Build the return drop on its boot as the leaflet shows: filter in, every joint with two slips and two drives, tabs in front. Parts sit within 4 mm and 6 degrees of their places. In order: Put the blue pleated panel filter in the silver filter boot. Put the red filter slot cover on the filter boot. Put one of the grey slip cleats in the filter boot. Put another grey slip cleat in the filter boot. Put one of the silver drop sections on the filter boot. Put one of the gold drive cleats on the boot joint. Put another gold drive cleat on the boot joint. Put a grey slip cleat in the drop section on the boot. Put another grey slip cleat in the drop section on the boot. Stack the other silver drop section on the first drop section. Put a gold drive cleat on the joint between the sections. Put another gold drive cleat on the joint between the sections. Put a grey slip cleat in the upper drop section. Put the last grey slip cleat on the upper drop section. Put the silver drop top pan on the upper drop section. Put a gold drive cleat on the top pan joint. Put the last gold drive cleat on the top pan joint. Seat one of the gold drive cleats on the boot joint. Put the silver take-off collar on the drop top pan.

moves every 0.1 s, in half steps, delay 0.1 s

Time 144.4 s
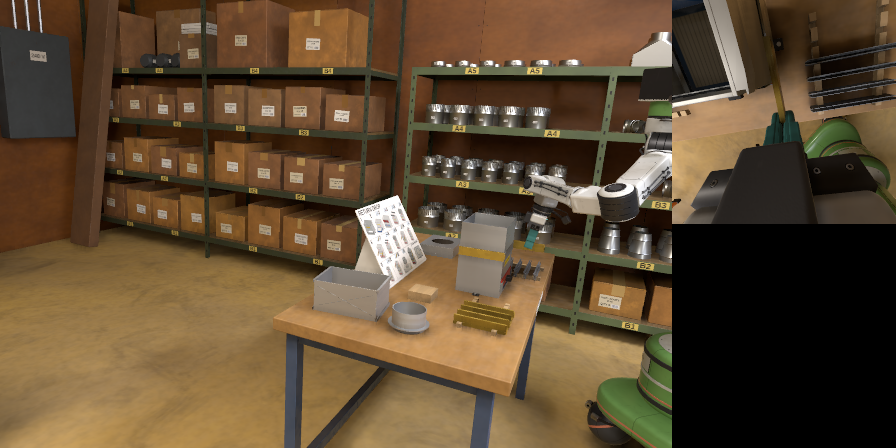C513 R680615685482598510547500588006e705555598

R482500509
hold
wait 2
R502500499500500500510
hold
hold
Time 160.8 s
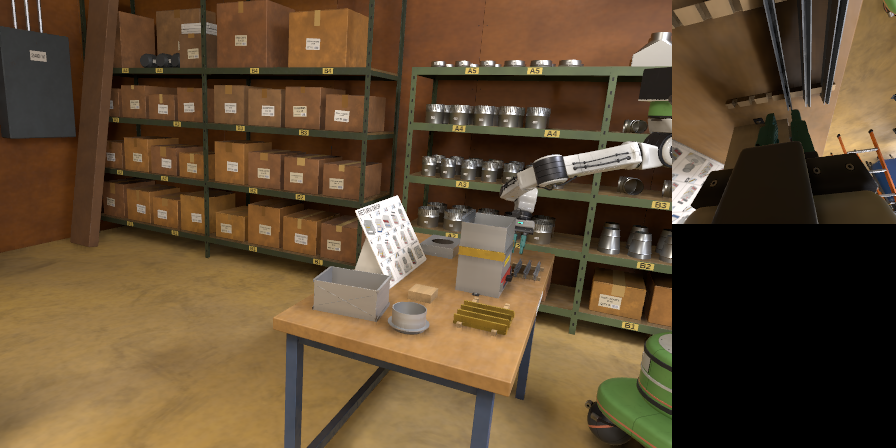C513 R685632714484594470588500453022e681542658

R505514502
R503504501
hold
hold
hold
R499516498
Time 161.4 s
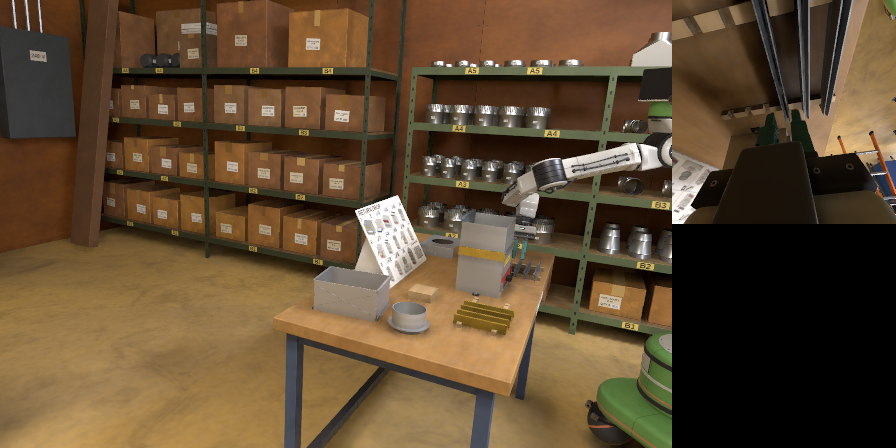C513 R686635714484594470588500453022e682544659

R501534497
R501546497
R501546497
R501538497
R502528499
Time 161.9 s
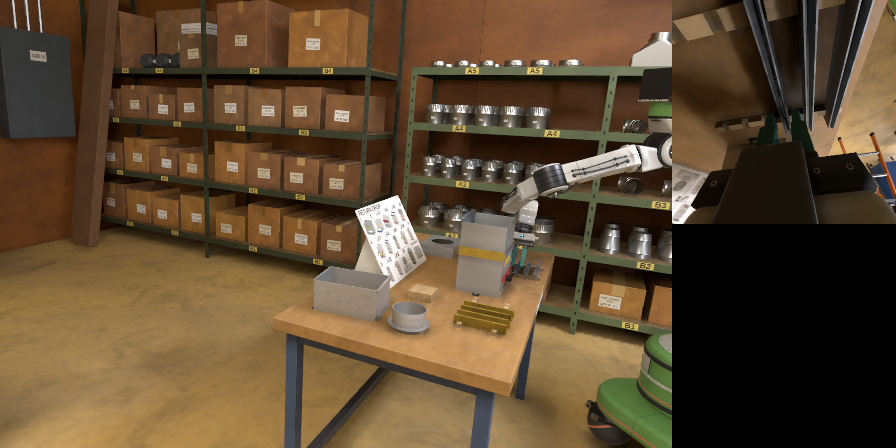C513 R687644713484594470588500453022e684550660

R500516500
hold
hold
R500498500500500500478
hold
hold
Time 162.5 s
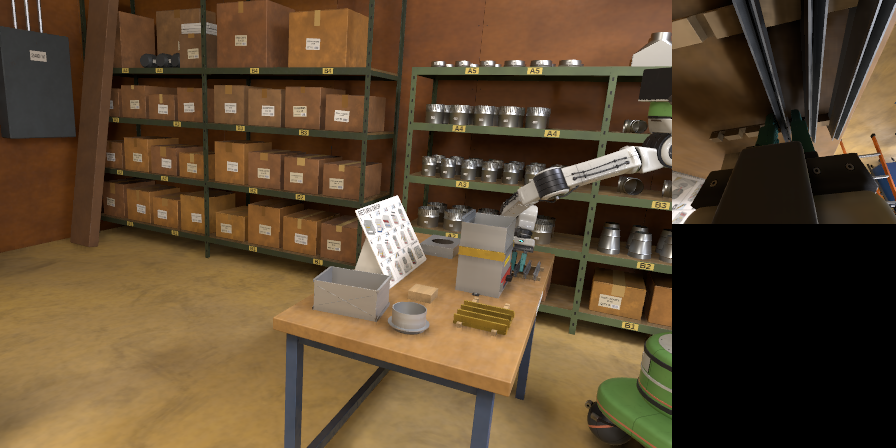C513 R687647713484594470588500453022e684552660

hold
hold
hold
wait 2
R500476500e493480498
R500452500
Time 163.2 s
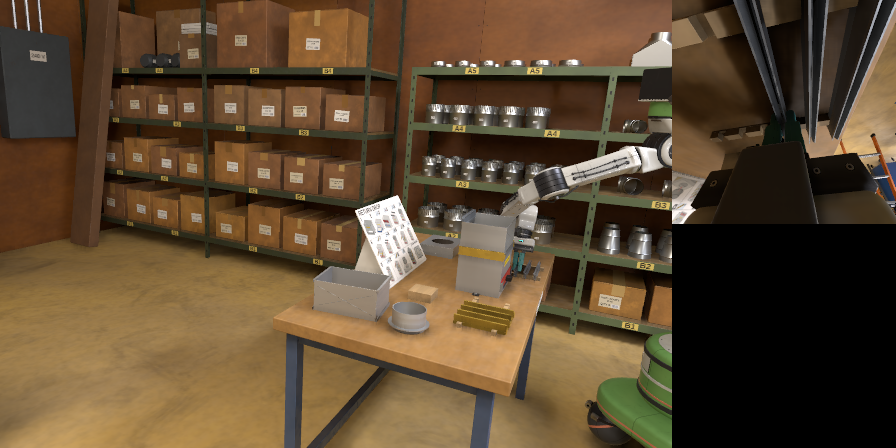C513 R687647713484594470588500453009e684552660

R500434496
R501426485
R502412471e484444461
R504402458e484436446
R505400449e489434440
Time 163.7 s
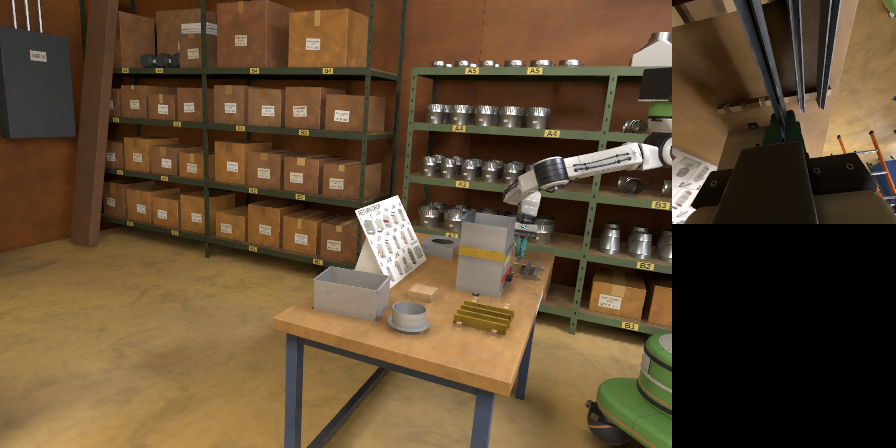C513 R687630710483594470588501453009e681541654

R505402445e493432434
R504404441e498434432
R498406437e505434426
R490410433e510434424
R482416430e519434418
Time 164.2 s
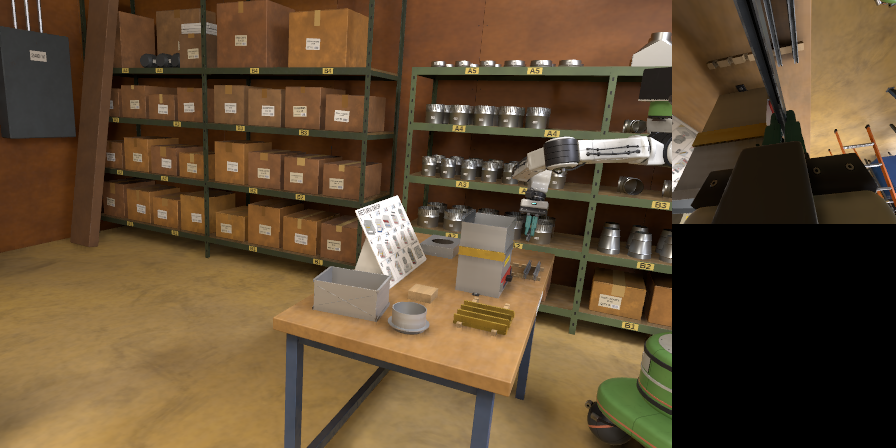C513 R687602694483594470588501453009e680519632

R468426426e526436414
R453432426
R438446425
R428460426
R419470430e534472443
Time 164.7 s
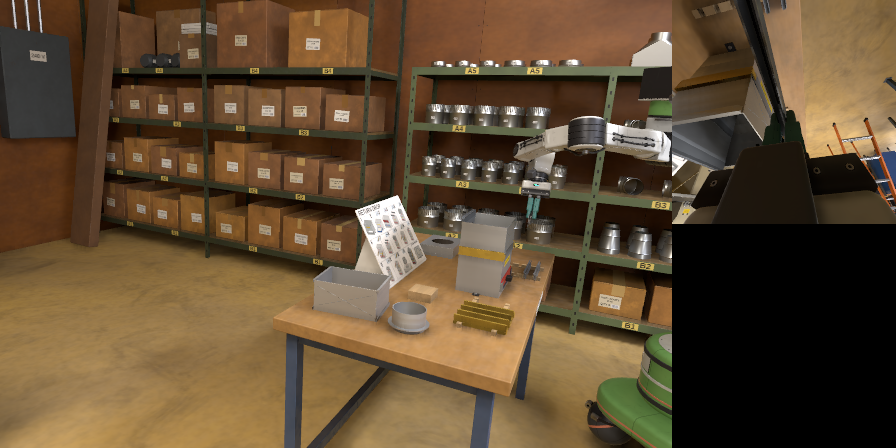C513 R675585674484594470588500453009e688506611

R416480435500500500500e529480453
R424490445e522490466
R435496456
R455500470
R472502483
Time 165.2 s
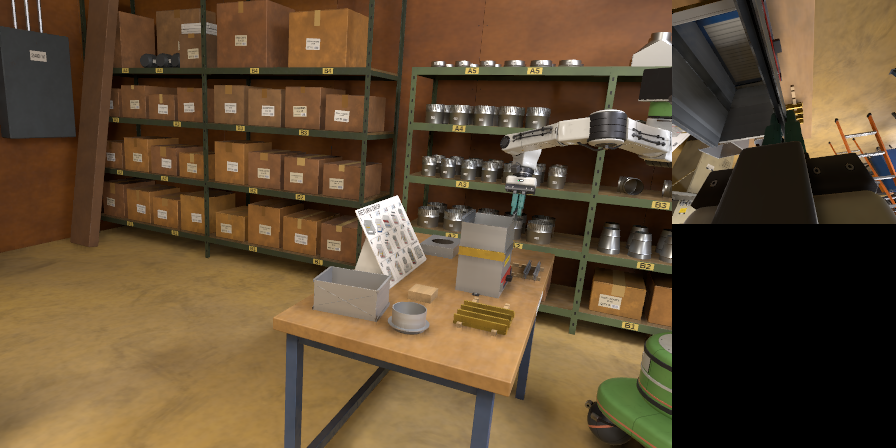C513 R656581660484594470588500453009e694504603

R486502492
R495502498
hold
R500500500
R500500500
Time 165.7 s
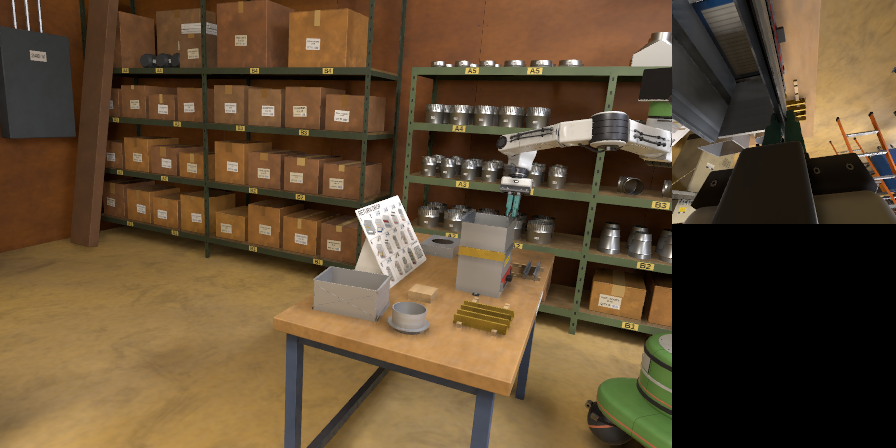C513 R653582658484594470588500453009e694505602

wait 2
R500516500
R501532502
R501538502
R501530502
R500516500
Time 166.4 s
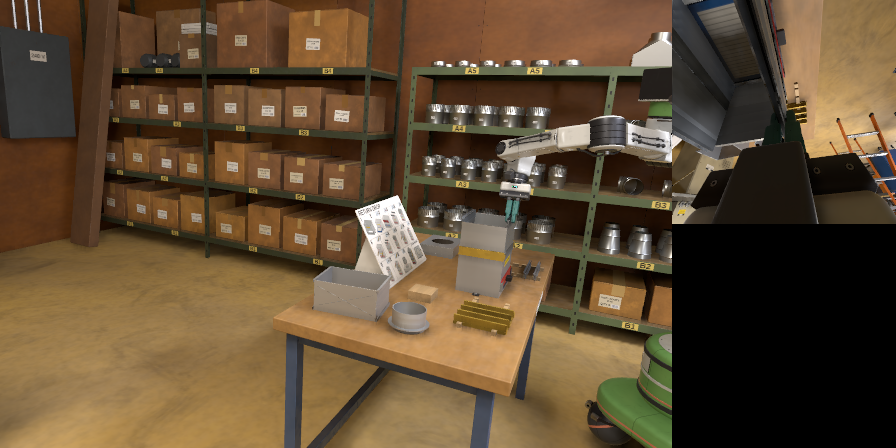C513 R653588658484594470588500453009e693509603

hold
hold
R500500500500500500513
hold
hold
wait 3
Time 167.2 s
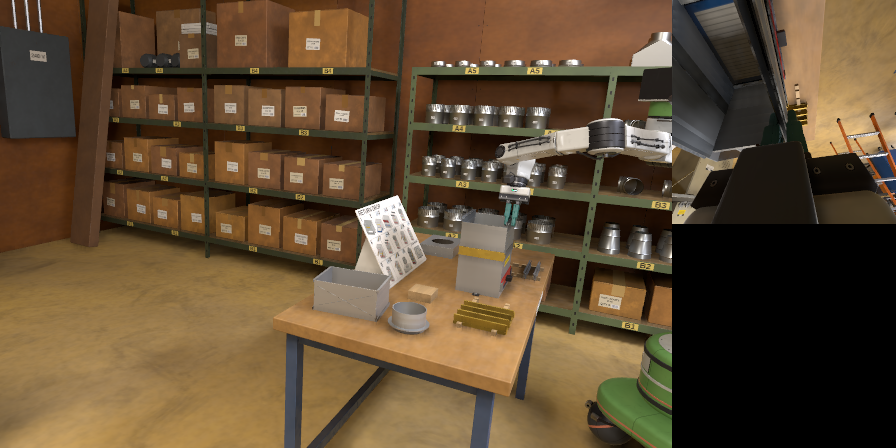C513 R653589658484594470588500453021e692510603

hold
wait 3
R502480499
R502460499e506470498
R500446500
R499444503
